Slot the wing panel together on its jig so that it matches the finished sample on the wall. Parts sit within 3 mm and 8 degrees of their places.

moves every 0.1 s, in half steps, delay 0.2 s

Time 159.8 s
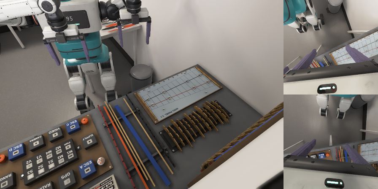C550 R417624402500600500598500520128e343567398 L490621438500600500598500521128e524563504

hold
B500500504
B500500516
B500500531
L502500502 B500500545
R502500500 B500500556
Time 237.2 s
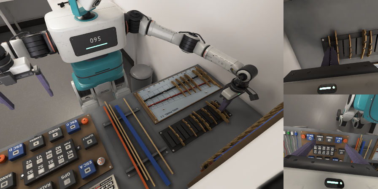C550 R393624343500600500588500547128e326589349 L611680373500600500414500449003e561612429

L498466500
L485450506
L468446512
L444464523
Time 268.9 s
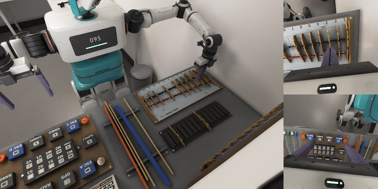C550 R393624343500600500588500547128e326589349 L590675427500600501586499551003e558597494

L500510502
L500510500
L500512500
L500512500
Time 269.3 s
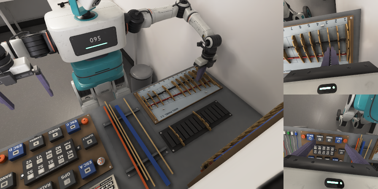C550 R393624343500600500588500547128e326589349 L590677427500600500586500551003e558597494

L500508500
hold
hold
L500502500500500500510
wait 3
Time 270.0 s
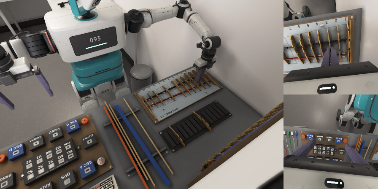C550 R393624343500600500588500547128e326589349 L590678427500600500586500551003e558597494

hold
hold
L499490496
L498472486
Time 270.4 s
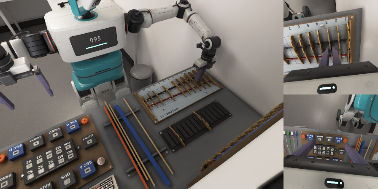C550 R393624343500600500588500547128e326589349 L590678427500600500586500551013e558597494

L493462461
L487464430
L485474403
L484488383e534532400
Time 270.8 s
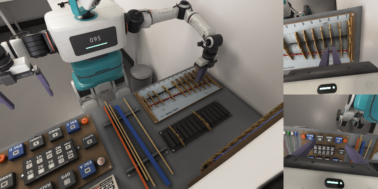C550 R393624343500600500588500547128e326589349 L588671419500600500586500551013e561599489

L479498372e528528387
L479498370e519524379
L479502372e509518378
L479500370e497516374
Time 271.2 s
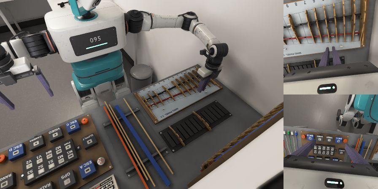C550 R393624343500600500588500547128e326589349 L584670392500600501586500551013e567606465

L481502376e488510381
L479506386
L486510411
L491518444
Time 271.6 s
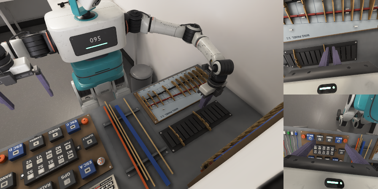C550 R393624343500600500588500547128e326589349 L580670365500600501586500551013e564608438

L500520474
hold
L500502498
hold
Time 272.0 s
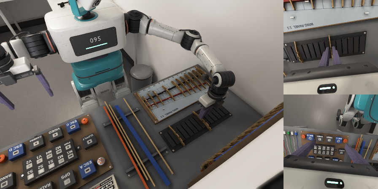C550 R393624343500600500588500547128e326589349 L579673358500600501586500551013e562609430

hold
L500510502
L500518502
L500524502
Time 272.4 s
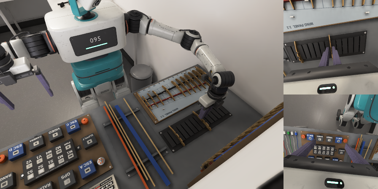C550 R393624343500600500588500547128e326589349 L579674358500600500586500551013e562610431

L500524500
L500518500
L500512500
hold
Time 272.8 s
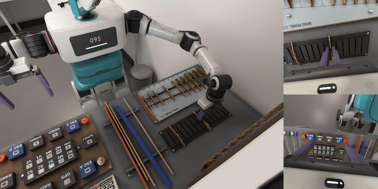C550 R393624343500600500588500547128e326589349 L578679358500600500586500551013e562611431

hold
L500500500500500500487
hold
hold
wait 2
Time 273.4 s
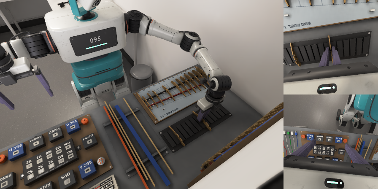C550 R393624343500600500588500547128e326589349 L578680358500600500586500551013e562612431

hold
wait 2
L500480500
L500460500500498500500
L497448504500492500500
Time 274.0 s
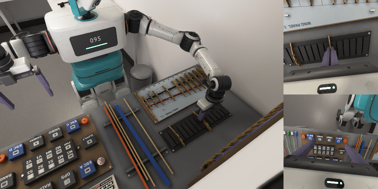C550 R393624343500600500588500547128e326589349 L578679358500600500586500551003e562611431

L495452509500482500500
L487470520500462500500
L480490532500440502500
L476500539502424502500
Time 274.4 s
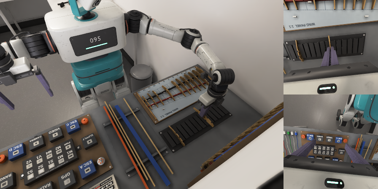C550 R393624343500600500588500547128e326589349 L578669359501600500580500560003e563608434

L474500543502416502500
L472500545500414500500
L471500547500412500500
L472500545500412502500
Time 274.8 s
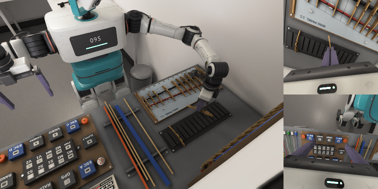C550 R393624343500600500588500547128e326589349 L572669368500600500534500594003e565609444

L472500545499412504500
L472500545502412502500
L472500545502412502500
L472502545500412502500
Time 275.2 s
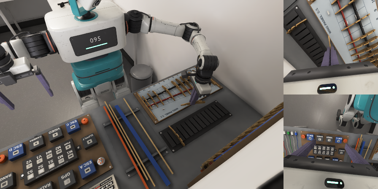C550 R393624343500600500588500547128e326589349 L566668378500600499470501595003e567609454

L474500545500412500500
L474500545500412500500
L472500545500412502500
L472500545500412502500
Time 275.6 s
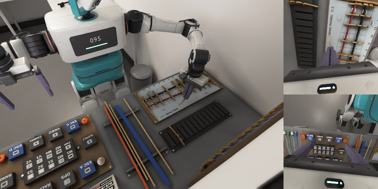C550 R393624343500600500588500547128e326589349 L560668387500600499418501557003e567609464

L472500545502414502500
L472500545502414502500
L474502543500416500500
L479512535500432500500
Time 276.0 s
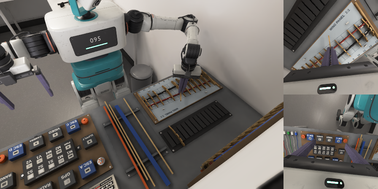C550 R393624343500600500588500547128e326589349 L554669397500600499400500495003e565607473

L484524526502450500500
L492528513502472500500
L497526506500490500500
L500516502
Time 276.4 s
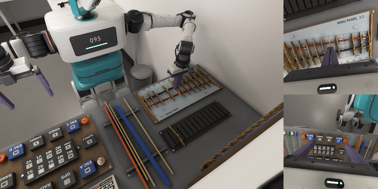C550 R393624343500600500588500547128e326589349 L550672404501600500413500451003e564606478

hold
hold
hold
L498504500500498500500
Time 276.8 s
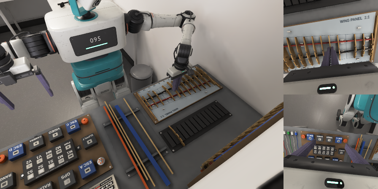C550 R393624343500600500588500547128e326589349 L549675404501600500414500449003e564606478

L498506500
L500510500
L500512500
L500512500
L500512500
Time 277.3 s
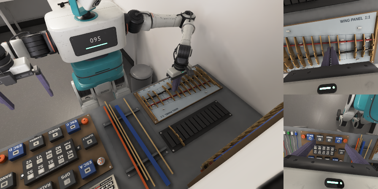C550 R393624343500600500588500547128e326589349 L549676404501600500414500448003e564606478

hold
L500504500
hold
hold
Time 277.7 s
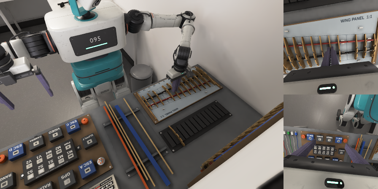C550 R393624343500600500588500547128e326589349 L549678404501600500414500448003e564607478

L500500500
hold
hold
hold
L500500500500500500510
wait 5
L501494496
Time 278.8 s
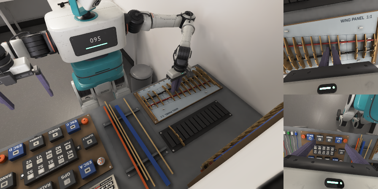C550 R393624343500600500588500547128e326589349 L549678404501600500414500448013e564607478

L499480490
L498470473
L494472443
L492480414
L489490389
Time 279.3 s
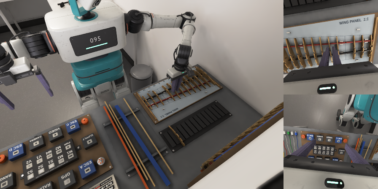C550 R393624343500600500588500547128e326589349 L549673400501600499414500448013e565609471

L486496379
L487500375
L489500375
L487500375
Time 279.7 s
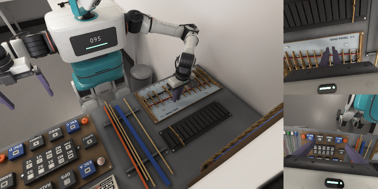C550 R393624343500600500588500547128e326589349 L546671376500600500414500448013e564615444

L489502377
L490504384
L491506402
L495508431
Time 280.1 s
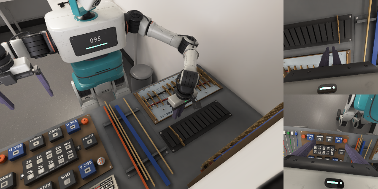C550 R393624343500600500588500547128e326589349 L544671349500600501414500448013e555616419

L499510460
L502508482
hold
hold
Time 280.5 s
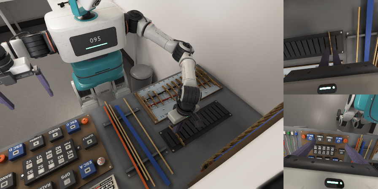C550 R393624343500600500588500547128e326589349 L543673336500600500414500448013e549615410

hold
L500510500
L500518500500500502500
L500524500
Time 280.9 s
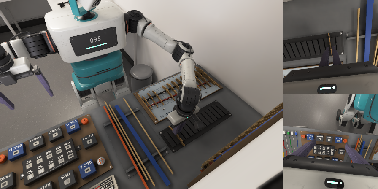C550 R393624343500600500588500547128e326589349 L543673336501600500414500448013e550615411

L500524500
L500520500
L500512500
hold
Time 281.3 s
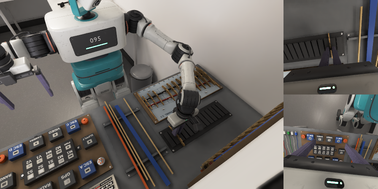C550 R393624343500600500588500547128e326589349 L543678336500600500414500448013e549617411

hold
L500500500500500500487
hold
hold
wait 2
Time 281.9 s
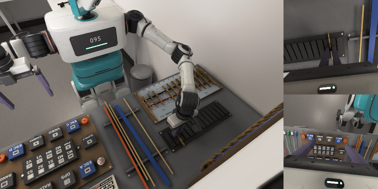C550 R393624343500600500588500547128e326589349 L543679336500600500414500448013e549617411

hold
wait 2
L500482500
L500462500500502500500
L499450504500508500500
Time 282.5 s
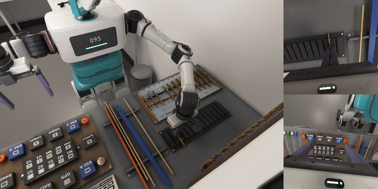C550 R393624343500600500588500547128e326589349 L543679336500600500414500448003e549617411

L499454510500516500500
L497472524500536500500
L495490540502558500500
L493500552502574500500
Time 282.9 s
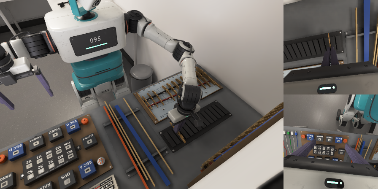C550 R393624343500600500588500547128e326589349 L542670338500600499410500457003e552613413

L490500555500584500500
L490500557502586500500
L490500557502586500500
L490502557502586502500
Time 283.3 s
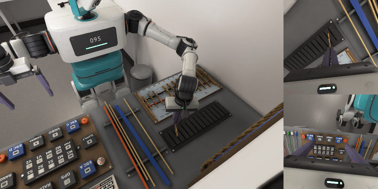C550 R393624343500600500588500547128e326589349 L541669347500600499400500505003e556613420

L490502557502586502500
L492500557502586500500
L492500557502586500500
L490500557502586500500
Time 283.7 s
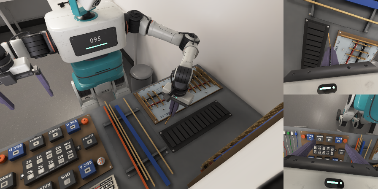C550 R393624343500600500588500547128e326589349 L539669361500600499429500571003e562613434

L490500557502586500500
L490500557502586500500
L492500557502586500500
L492500555502586500500
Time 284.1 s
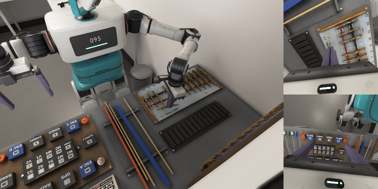C550 R393624343500600500588500547128e326589349 L537669374500600500487500599003e565612444

L490500555502586502500
L490500557502586502500
L492502555500584500500
L492510545500572500500
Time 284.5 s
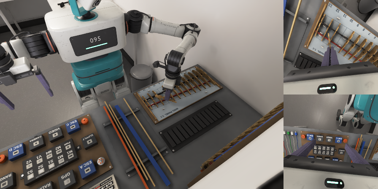C550 R393624343500600500588500547128e326589349 L534669386500600500549500587003e567610455

L493520535502554500500e500494530
L497526522502532500500e500496518
L499524508500514500500
L500514502
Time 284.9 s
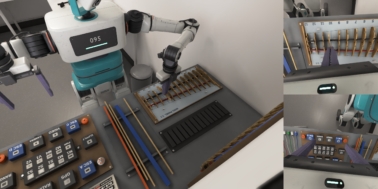C550 R393624343500600500588500547128e326589349 L533672395500600501584500554003e567609462

hold
hold
L502504500
L502508500
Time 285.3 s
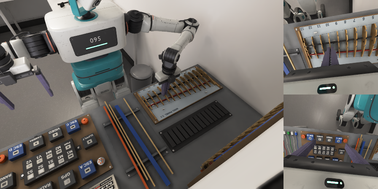C550 R393624343500600500588500547128e326589349 L533675396500600501586500551003e567609463

L502510502
L500510500
L500512500
L500512500
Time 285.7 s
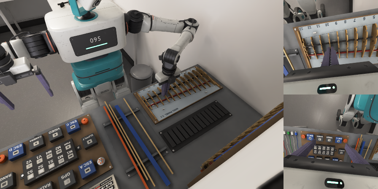C550 R393624343500600500588500547128e326589349 L533677396500600500586500551003e566610463

L500508500
hold
hold
L500500500
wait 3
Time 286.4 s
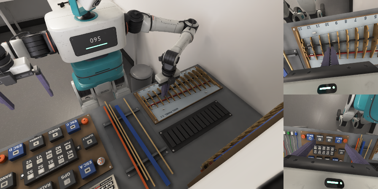C550 R393624343500600500588500547128e326589349 L533678396500600501586500551003e566610463

L500500500500500500510
hold
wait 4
L499494496
L491478489
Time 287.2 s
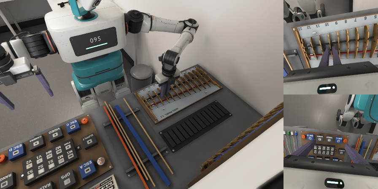C550 R393624343500600500588500547128e326589349 L533678396500600501586500551013e566610463

L476468472
L451472447
L432484422
L418494408
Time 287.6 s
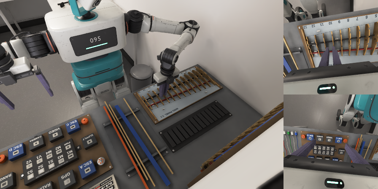C550 R393624343500600500588500547128e326589349 L527672390500600500586500551013e566611453

L413498401
L411500399
L409500397
L409500397
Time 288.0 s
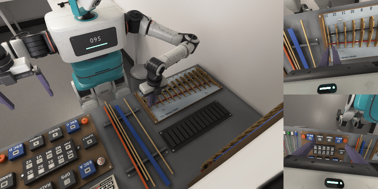C550 R393624343500600500588500547128e326589349 L509672368500600501586499551013e558615424

L409500397
L411500397
L413500399
L417502402
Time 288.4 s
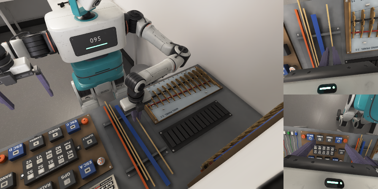C550 R393624343500600500588500547128e326589349 L489672346500600502586499551013e540615400

L427504415
L448508438
L471510464
L490508484
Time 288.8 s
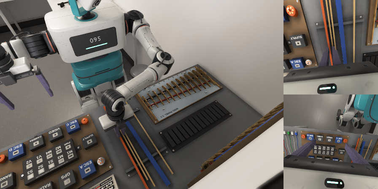C550 R393624343500600500588500547128e326589349 L474672329500600502586499551013e519612387

L501502494
hold
hold
L502506500
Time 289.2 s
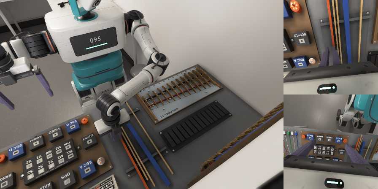C550 R393624343500600500588500547128e326589349 L472673327500600501586500551013e518612386

L502512500
L502514500
L502512500
L502510500
